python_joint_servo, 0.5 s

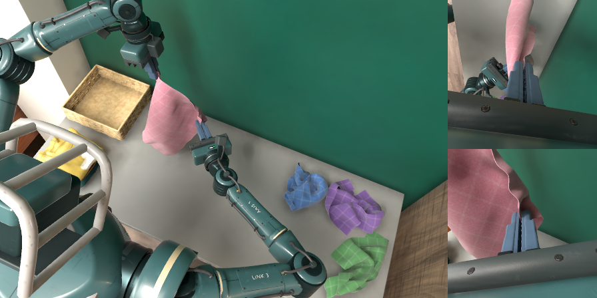R joints 57 56 -77 120 -16 -19 -97, 514 -76 994, 72 68 -11, 69 -72 3, 2. L joints 115 16 -84 68 114 -102 -33, 498 42 1181, 0 -17 -99, 100 1 0, 2. Torso joints 371. Base. Camera -15 -329 1911, 46 15 -88, 39 -92 5
right.servo_j([0.989, 0.976, -1.346, 2.095, -0.275, -0.340, -1.700])
right.gripper.move(0.002)
left.servo_j([2.006, 0.287, -1.469, 1.178, 1.984, -1.782, -0.568])
left.gripper.move(0.002)
torso.move(0.371)
base.move(0.000, 0.000, 0.000)

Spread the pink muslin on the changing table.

right.servo_j([1.525, 1.017, -1.816, 1.941, -0.018, 0.083, -1.780])
right.gripper.move(0.000)
left.servo_j([1.985, 0.314, -1.479, 1.193, 1.962, -1.778, -0.592])
left.gripper.move(0.000)
